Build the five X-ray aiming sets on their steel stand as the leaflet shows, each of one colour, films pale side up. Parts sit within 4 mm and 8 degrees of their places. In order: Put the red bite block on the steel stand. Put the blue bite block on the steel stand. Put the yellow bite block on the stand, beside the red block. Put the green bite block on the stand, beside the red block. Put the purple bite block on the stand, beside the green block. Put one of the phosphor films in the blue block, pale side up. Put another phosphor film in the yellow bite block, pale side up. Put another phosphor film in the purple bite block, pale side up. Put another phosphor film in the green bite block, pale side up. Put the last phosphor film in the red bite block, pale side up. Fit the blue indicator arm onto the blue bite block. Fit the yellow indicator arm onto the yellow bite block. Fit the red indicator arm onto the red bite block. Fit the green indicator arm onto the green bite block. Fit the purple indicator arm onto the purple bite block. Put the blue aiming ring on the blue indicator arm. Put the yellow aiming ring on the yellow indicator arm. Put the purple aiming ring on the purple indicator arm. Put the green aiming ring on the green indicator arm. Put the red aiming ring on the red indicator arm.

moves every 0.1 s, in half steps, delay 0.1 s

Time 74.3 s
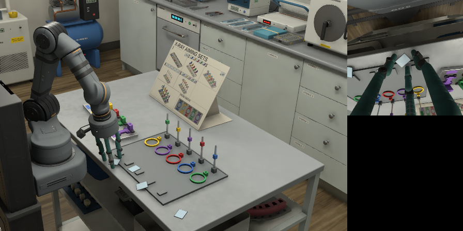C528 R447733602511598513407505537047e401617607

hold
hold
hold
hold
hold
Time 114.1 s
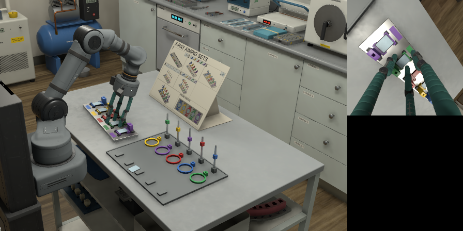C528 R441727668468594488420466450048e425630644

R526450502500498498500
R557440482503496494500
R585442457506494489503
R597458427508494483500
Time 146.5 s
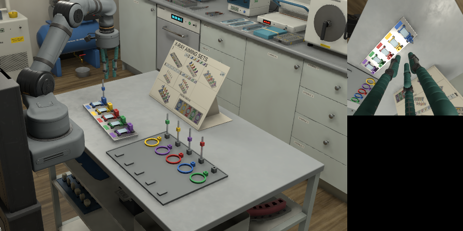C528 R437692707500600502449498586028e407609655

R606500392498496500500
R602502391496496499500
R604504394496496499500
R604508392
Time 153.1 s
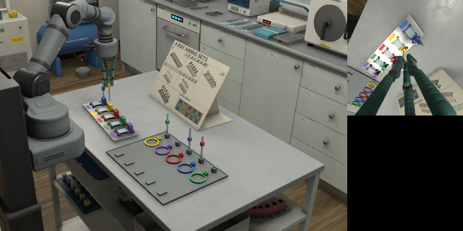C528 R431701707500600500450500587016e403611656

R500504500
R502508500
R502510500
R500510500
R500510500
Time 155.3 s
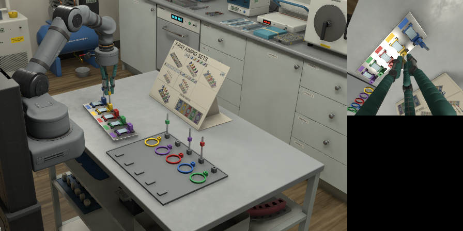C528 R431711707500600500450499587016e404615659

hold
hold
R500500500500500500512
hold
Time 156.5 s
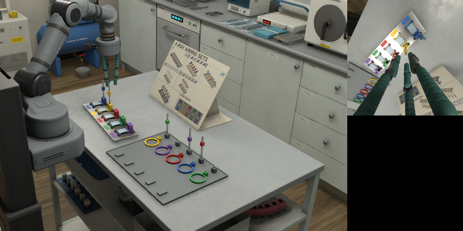C528 R435696702501600501449500586028e404609654

R601482397498498502500
R604494392498496502500
R604500392e553494457
R604502392498498500500e554500461
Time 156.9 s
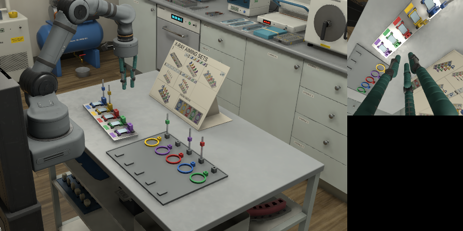C528 R457691680500600501447499585028e413602643

R604504392498498500500e562504464
R604504396498496500500
R604506394
R604506394498498498500
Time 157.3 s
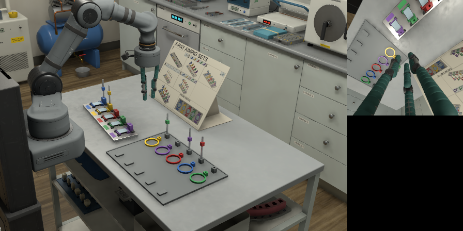C528 R480692657499600501445499584028e427603634

R602508393498498498500
R602508395498496500500
R604510394
R604512394498498498500
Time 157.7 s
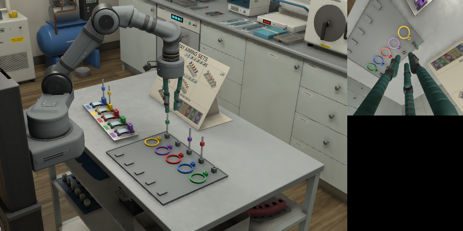C528 R503694633499600500444499583028e444605626

R599514397498498498500e588534452
R592516404500498498500e586540450
R576520422500498498500
R552524449
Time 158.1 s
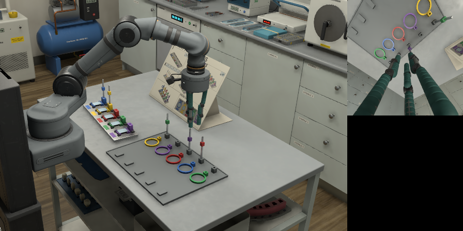C528 R525698610499600500442499581028e468614612

R530522472
hold
R502502500
hold
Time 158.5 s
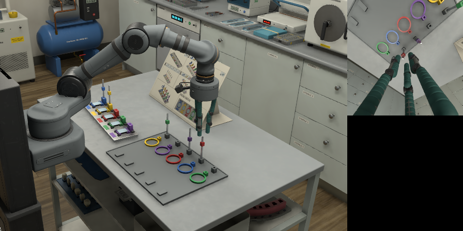C528 R529701606500600500442500581028e472616610

hold
R500506500500498500500
R498514500
R498522500
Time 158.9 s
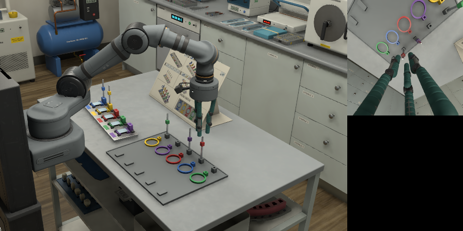C528 R529702606500600500441500581028e472617610

R500528500
R500536500
R500540500
R500532500
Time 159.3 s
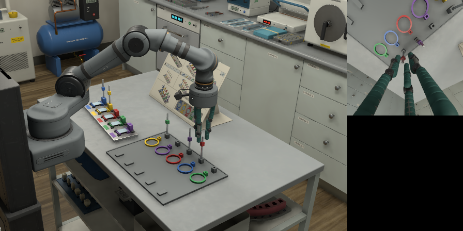C528 R529709606500600500441500581028e472619610

R500522500
R500510500
R500504500
hold
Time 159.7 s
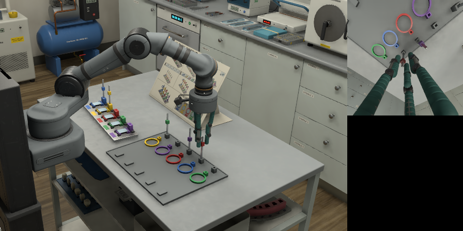C528 R529713606500600500441500581028e473621610

hold
R500500500500500500485
hold
hold
hold
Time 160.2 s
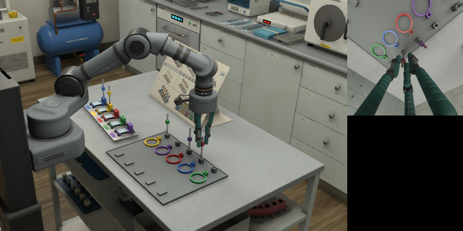C528 R529713606500600500441500581020e473621610

hold
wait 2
R500500502500500500506
hold
hold
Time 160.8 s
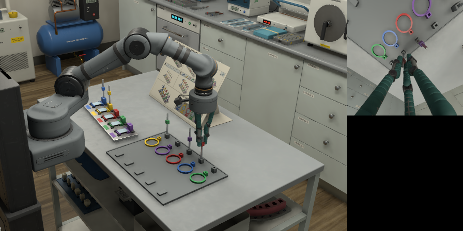C528 R529713606500600500441500581016e473621610

hold
hold
R498468500
R498432500
R500394500
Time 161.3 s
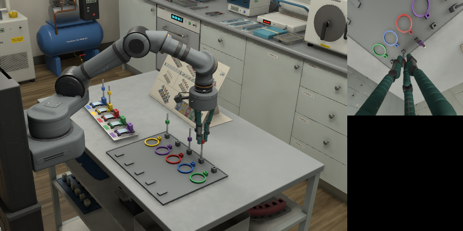C528 R529705606500600500441500581016e472617610

R495374503
R472376524e468452510
R444396551500502502500e446456527
R416434579e423460544
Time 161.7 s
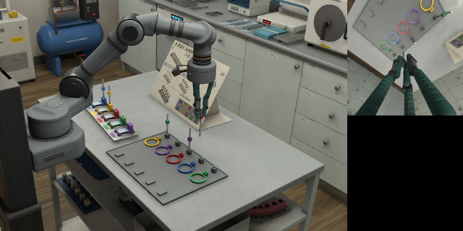C528 R525683610501600500441500581016e467609611

R397472597500504502500e408466552
R393500602500504502500
R393512602500504502500
R393520602500504502500
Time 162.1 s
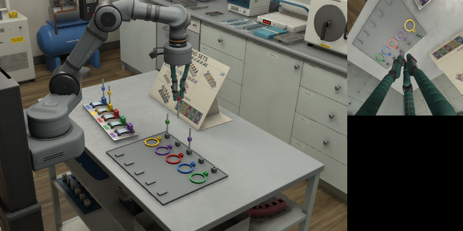C528 R501678633501600500444500583016e442600623

R393524602500504502500
R393526602502504502500
R395528602
R395530600502504500500
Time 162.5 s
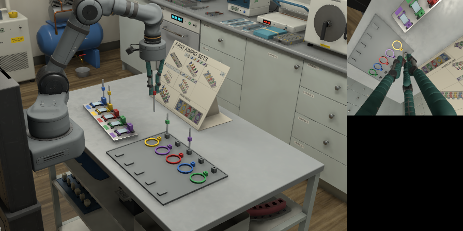C528 R477684655500600500446500584016e425598631

R395530600e435510533
R395530600502504500500
R395532598
R404534591502502500500
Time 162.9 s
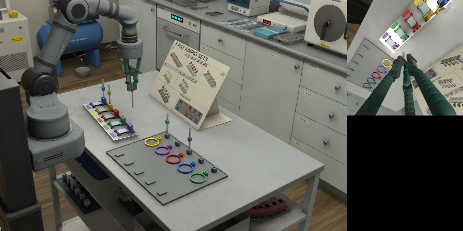C528 R457690674500600500449500586016e414600637

R416532581
R439530558502502502500
R465528535
R486518516
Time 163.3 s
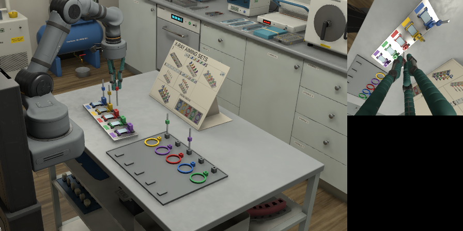C528 R440698690500600500450500586016e406604646

R497504504502500500500
hold
hold
hold
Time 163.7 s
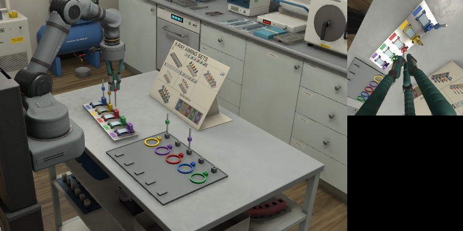C528 R439698691500600501450499587016e406604646

hold
R500504500
R500508500
R502512502
R502512502
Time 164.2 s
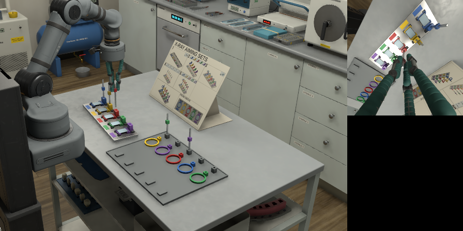C528 R440699691500600501450499586016e406604647

R500510500
R498510498
R500510500
R500512500
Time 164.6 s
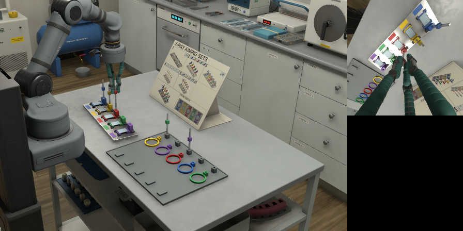C528 R440702691500600501450499586016e407605647

R500512500
R500510500
R500510500
R500510500
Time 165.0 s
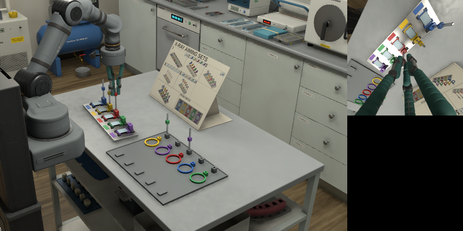C528 R440704691500600501450499586016e407606648

R500512500
R500512500
R500510500
R500508500
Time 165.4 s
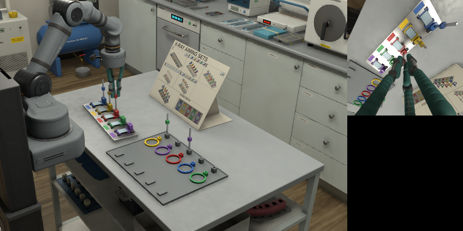C528 R440707691500600500450499586016e408607649

R500508500
R500508500
hold
hold
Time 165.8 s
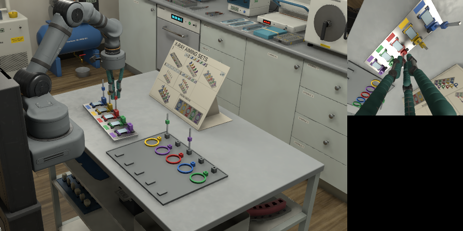C528 R440708691500600501450499586016e408607649

R500500500
hold
hold
hold
R500500500500500500512
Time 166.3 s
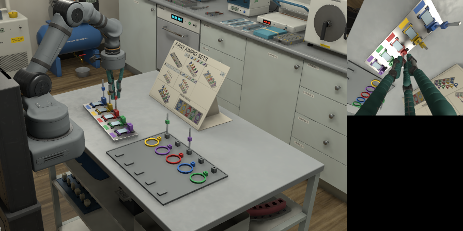C528 R440708691500600501450499586016e408607649

hold
hold
hold
R500494500
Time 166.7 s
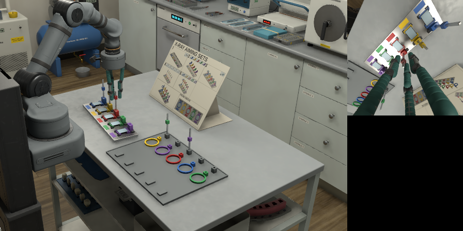C528 R440708691500600501450499586028e408607649

R500470500
R507444497
R531428478
R559428458498498500500
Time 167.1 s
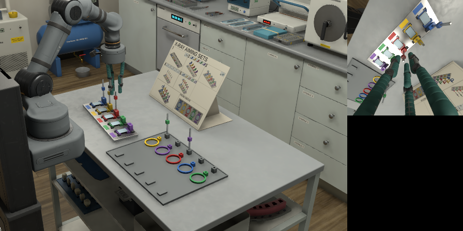C528 R441700690500600501450499586028e407605647

R590454436498494502500
R608484422498492502500
R615504415498494502500
R615510417500494500500
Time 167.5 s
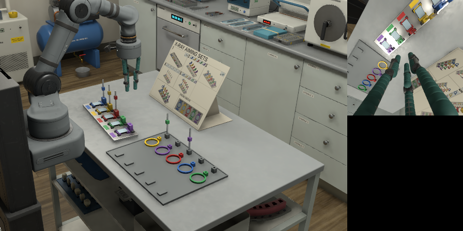C528 R461691676500600500446500584028e416601641

R613516417500494500500
R611518419498494500500e576522478
R601522428498494498500
R583526439
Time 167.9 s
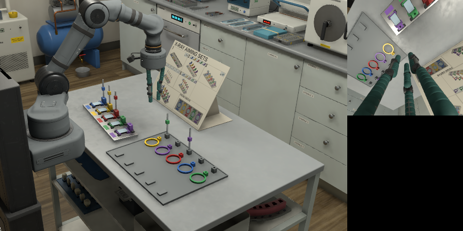C528 R485695658499600500442499582028e433603635

R556528460500498498500
R531526478
R513514492
R502504498
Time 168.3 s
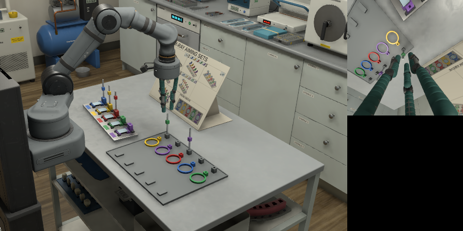C528 R496701650499600500441499581028e444607632

hold
hold
R500506500
R498514500
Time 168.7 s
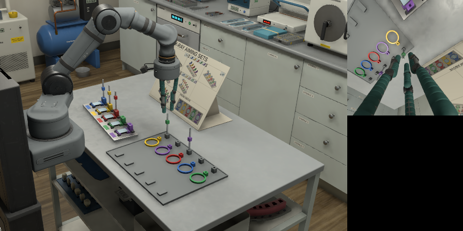C528 R496701650500600500441500581028e444607632

R498522502
R500530500498500500500
R500542500
R500552500
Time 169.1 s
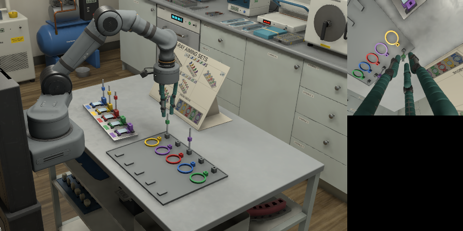C528 R496707650500600499441500581028e445609633

R500542500
R500524500
R500510500
hold
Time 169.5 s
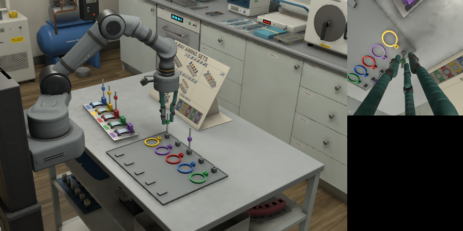C528 R496714650500600499441500581028e447612634

R500502500
R500502500500500500485
hold
hold
hold
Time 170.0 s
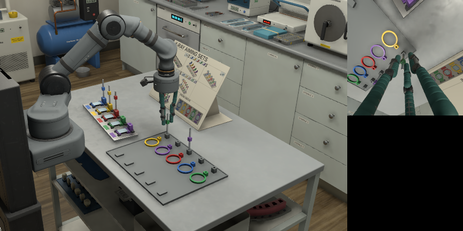C528 R496715650500600499441500581028e447613634

hold
hold
hold
hold
